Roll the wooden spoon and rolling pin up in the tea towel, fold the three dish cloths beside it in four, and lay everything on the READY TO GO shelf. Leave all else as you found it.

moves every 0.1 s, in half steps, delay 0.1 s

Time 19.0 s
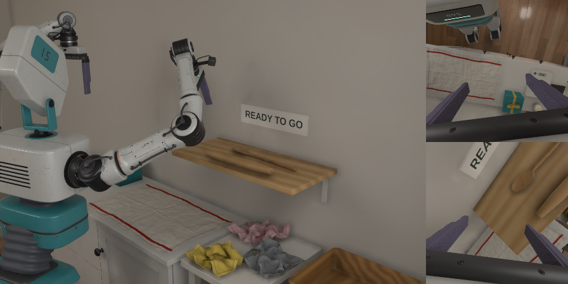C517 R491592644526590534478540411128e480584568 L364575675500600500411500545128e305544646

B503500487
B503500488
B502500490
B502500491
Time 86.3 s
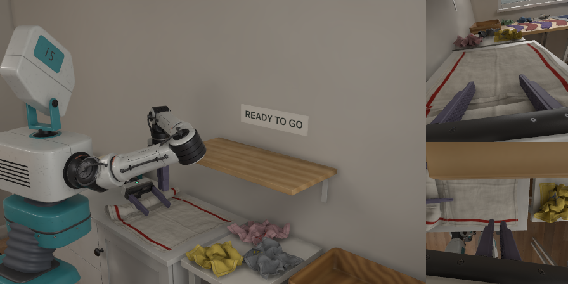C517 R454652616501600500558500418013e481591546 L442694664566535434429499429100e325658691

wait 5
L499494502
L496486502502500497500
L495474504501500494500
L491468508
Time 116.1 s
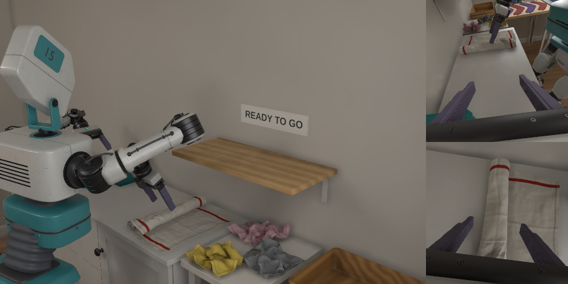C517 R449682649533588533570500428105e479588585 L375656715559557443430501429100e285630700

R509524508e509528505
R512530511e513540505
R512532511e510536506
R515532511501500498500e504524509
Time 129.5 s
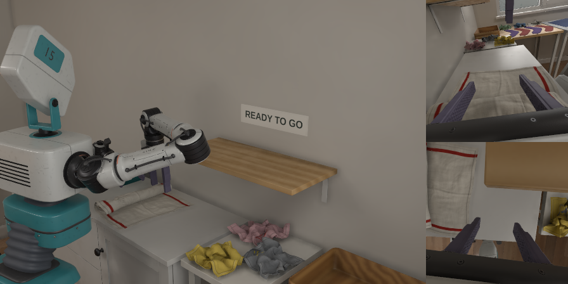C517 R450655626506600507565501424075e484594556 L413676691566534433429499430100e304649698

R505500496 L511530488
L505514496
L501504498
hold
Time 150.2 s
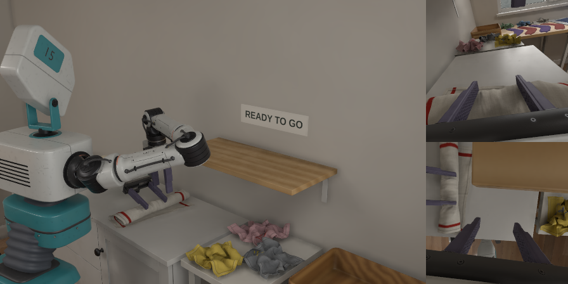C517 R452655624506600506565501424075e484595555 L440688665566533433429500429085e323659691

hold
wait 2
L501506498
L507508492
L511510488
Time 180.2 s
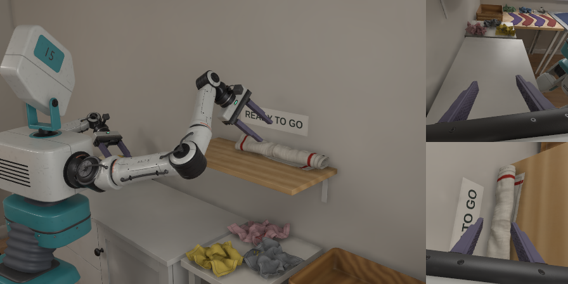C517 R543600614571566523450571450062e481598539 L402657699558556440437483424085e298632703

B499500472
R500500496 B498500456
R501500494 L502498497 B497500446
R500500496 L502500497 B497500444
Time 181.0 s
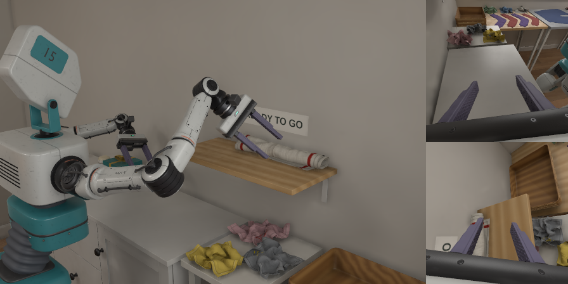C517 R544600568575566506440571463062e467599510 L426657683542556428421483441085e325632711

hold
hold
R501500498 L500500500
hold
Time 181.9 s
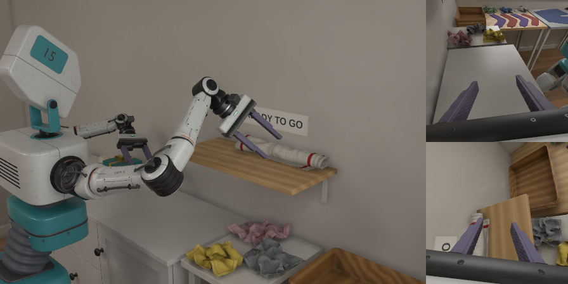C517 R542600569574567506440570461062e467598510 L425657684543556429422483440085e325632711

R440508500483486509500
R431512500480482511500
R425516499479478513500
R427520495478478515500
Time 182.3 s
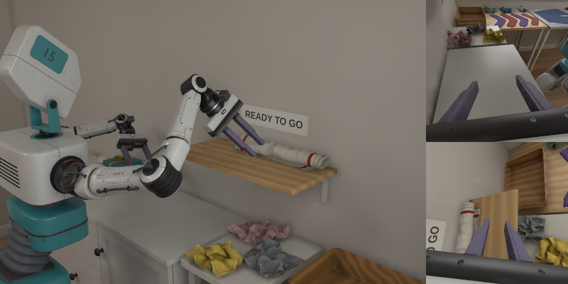C517 R530601570569572506441561447034e466599509 L425657684543555429422483440085e325632711

R435524493478478515500
R446528490478478515500
R454534488478482515500
R461546484481492517500e492494491
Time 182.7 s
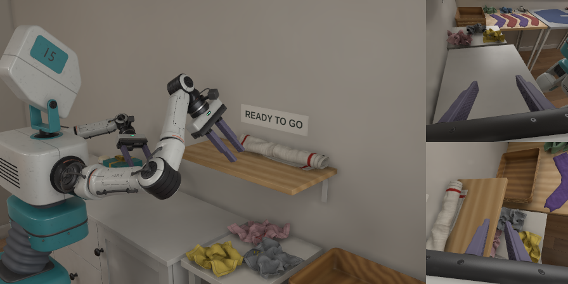C517 R516606568560580504446545428034e465600507 L425657684543555429422483440085e325632711

R466562483485504519500e487490486
R470580480487510518500e492506486
R471596481487510518500e497520489
R475604483487510518500e502530492
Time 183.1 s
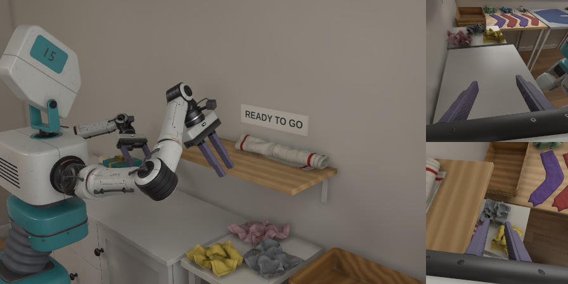C517 R508620564550587494442528424034e463600505 L425657684543555429422483440085e325631711

R478606485487510518500e505532496
R485602487489508515500
R490594490491504511500
R491592492492502509500
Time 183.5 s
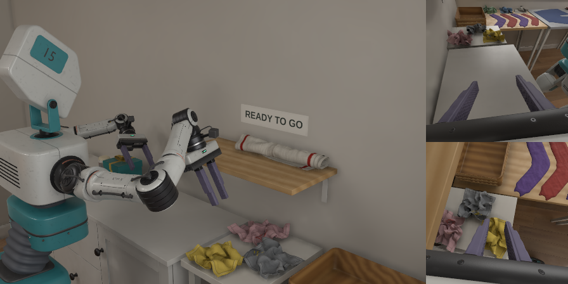C517 R503642561538591483434514426034e464607503 L425657684543556429422483440085e325632711

R492592493493502508500
R492592493495502509500
R494590494495500509500
R496580495494500506500
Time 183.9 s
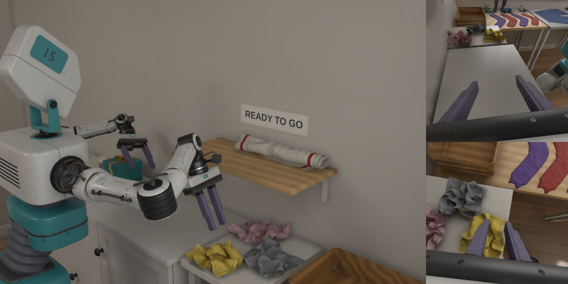C517 R501663559531592477432505427034e464612502 L425657684543556429422483440085e325632711

R496570495495502504500
R497554498497500505500e505510503
R500536500e503508502
R500518500e502506501
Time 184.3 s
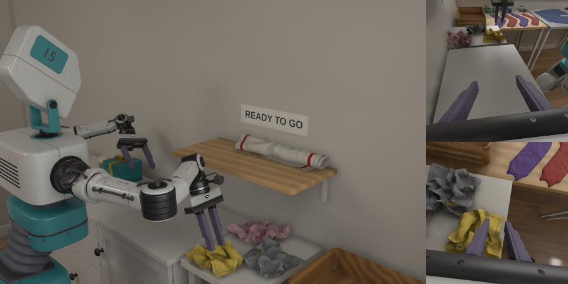C517 R500678559527593474432499427034e465614503 L425657684543556429422483440085e325632711

hold
hold
hold
R503508499500502500500
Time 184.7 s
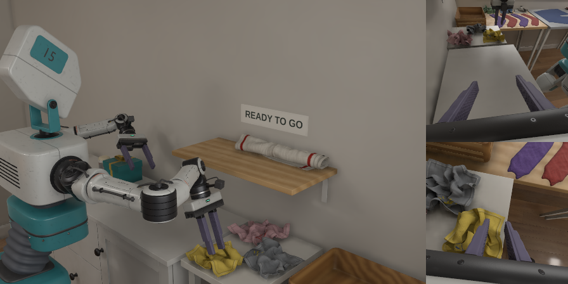C517 R500681559527593474432499427034e465614503 L425657684543556429422483440085e325632711

R504516498500504500500
R507526495500506500500
R510532494500508500500
R510536494500508500500
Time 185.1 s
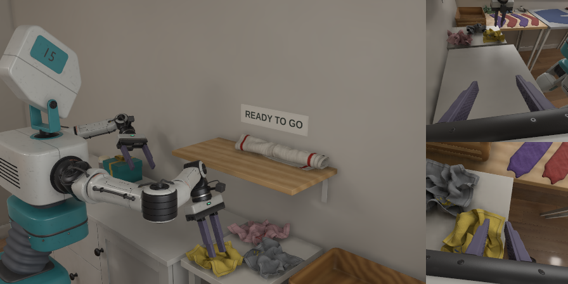C517 R501684558526593473430499429034e465614504 L425657684543556429422483440085e325632711

R510536494501508498500
R510536494501508498500
R510534494503508499500
R507528495502506501500
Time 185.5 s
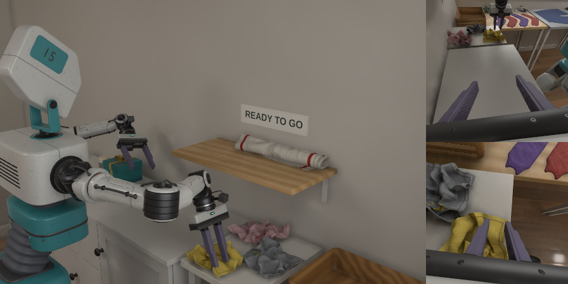C517 R504692557525593471426499433034e466615505 L425657684543556429422483440085e325632711

R505520496500504500500
R503510499
hold
hold
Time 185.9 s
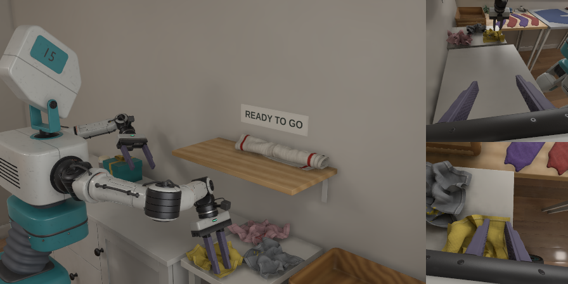C517 R505697556524593471423500436034e467615506 L425657684543556429422483440085e325632711

hold
R500502500
R500504500
R500504500
R500504500
R500506500
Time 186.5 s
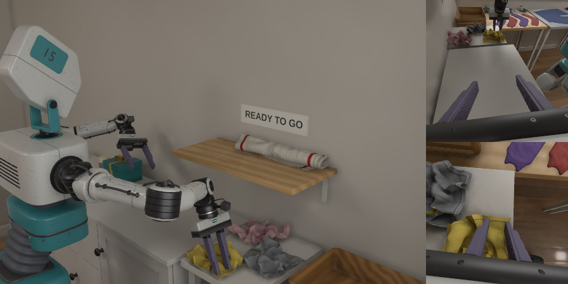C517 R505697556524593471423500436034e467615506 L425657684543556429422483440085e325632711

hold
R500504500
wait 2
R500504500502500501497
hold
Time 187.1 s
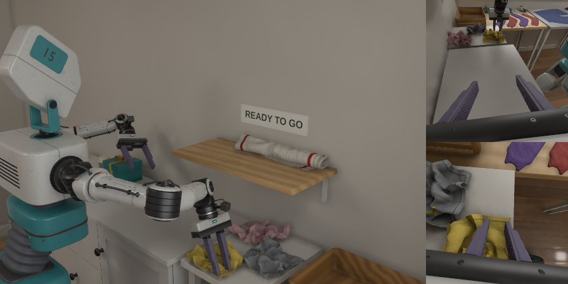C517 R505698556524593471423500436034e467615506 L425657684543555429422483440085e325632711

R500506500
hold
R500504500500500500497
hold
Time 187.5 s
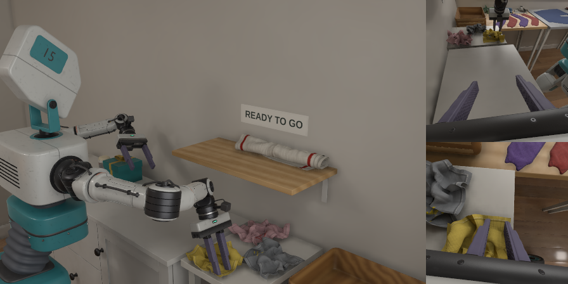C517 R505698556524593471423500436029e467615506 L425657684543555429422483440085e325632711

R501504498500500500497
hold
R500504500500502500497
hold
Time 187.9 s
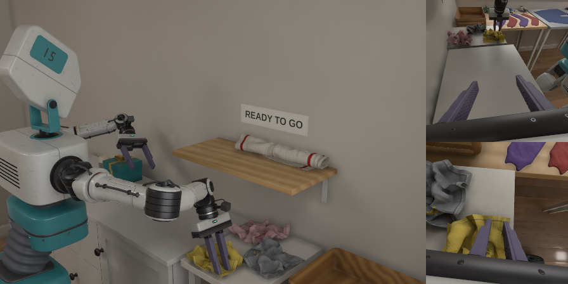C517 R505698556524593471423500436023e467615506 L425657684543555429422483440085e325632711

R500506500500500500497
hold
R499504497500500500497
hold
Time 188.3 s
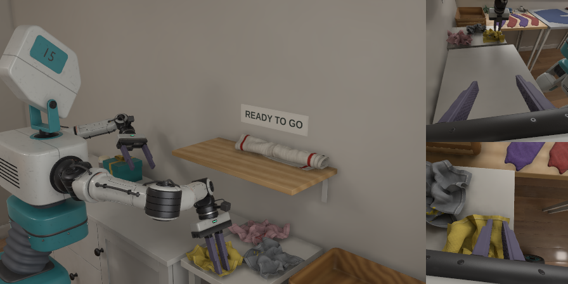C517 R505697556524593471423500436018e467615507 L425657684543555429422483440085e325632711

R500506500502500501497
hold
R499506497500500500497
hold
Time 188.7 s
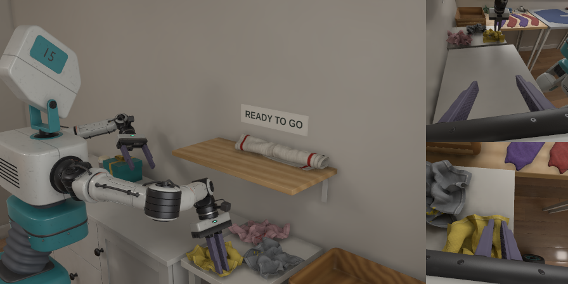C517 R505698556524593471423500436012e467615506 L425657684543555429422483440085e325632711

R498504499499500502497
R500506500
R500506500500500500497
hold
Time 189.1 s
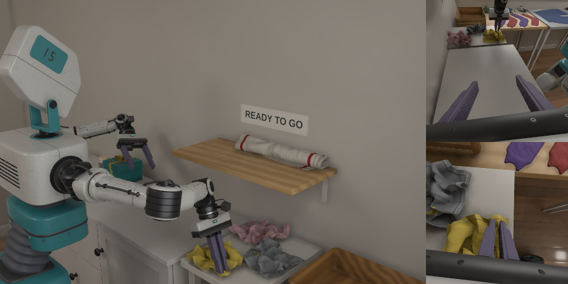C517 R505697556524593471423500436003e467615507 L425657684543555429422483440085e325632711

R499506497502500501497
hold
hold
R499504497499500502507
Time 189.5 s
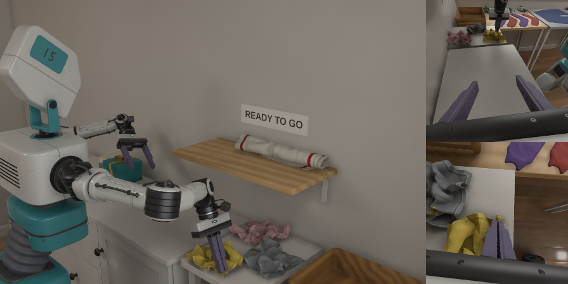C517 R505698556524593472423500436002e467615506 L425657684543555429422483440085e325632711

hold
R500506500
hold
R499506497500500500500
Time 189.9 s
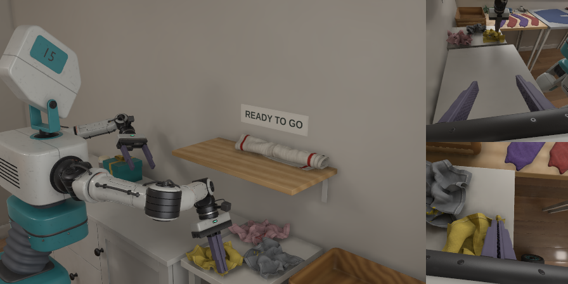C517 R505698556524593471423500436003e467615507 L425657684543555429422483440085e325632711

hold
hold
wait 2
R499492502500500500490
R496480502
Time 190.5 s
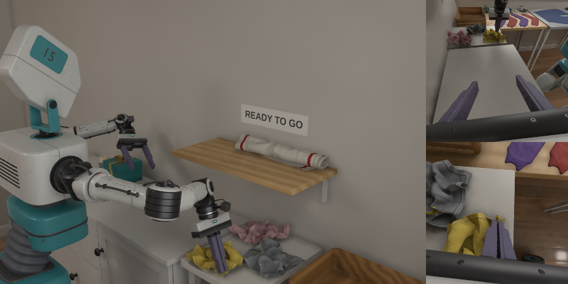C517 R505698556524593471423500436003e467615506 L425657684543555429422483440085e325632711

R495462504
R495450504
R495456504
R496468502
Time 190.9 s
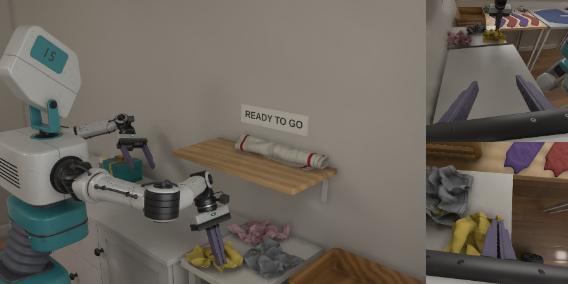C517 R504690557524593472423501436002e466615505 L425657684543555429422483440085e325632711

R497484501
hold
R500500500
hold
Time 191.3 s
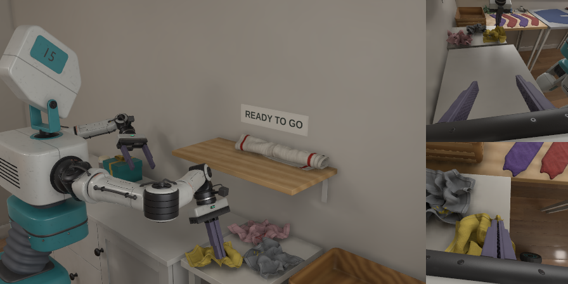C517 R504686557524593471423500436002e466614505 L425657684543555429422483440085e325632711

hold
hold
R496488502 L492498507501498498500
R493474505500498500500 L483496513500496496500
R485458510500496500500 L474494522500494493500
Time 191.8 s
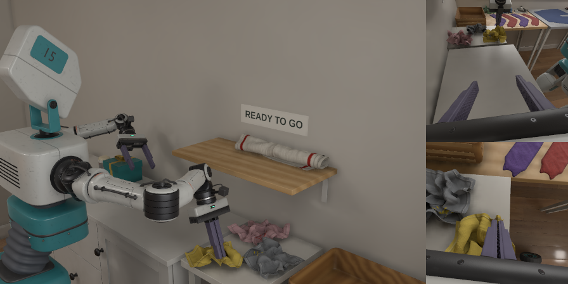C517 R503685557524593471423500436002e466614505 L425656684543556429422484440085e324632711

R481446512499496502500 L464494530500492491500
R478436518499494502500 L459492536500488488500
R474430522500494500500 L455490539501488487500
R469430526498494499500 L456490537502488485500
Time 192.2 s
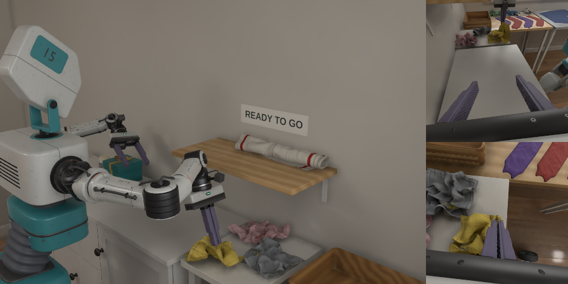C517 R500674560525593472426500433002e466613506 L417655691552552432425489435085e313632711

R468432528499494502500 L460490534501488487500
R468436532503494502500 L462492531497492489500
R469438535506496501500 L462490527496496491500
R466440540508496502500 L464488528496500491500
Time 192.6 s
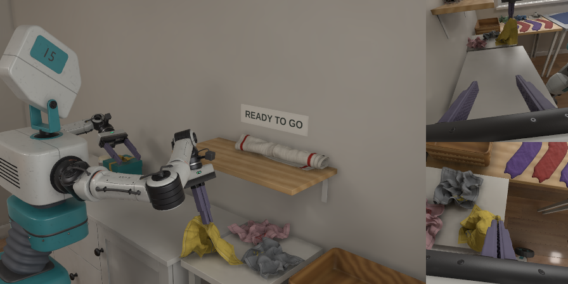C517 R493658567526593475429501430002e468607510 L408653698562547437430496429085e299633709

R462440543510496503500 L463490525495502493500
R460442546510496503500 L466490524494500494500
R459444548510498503500e503452532 L467490522494500494500
R457446551510498503500e495438529 L468490521495502493500
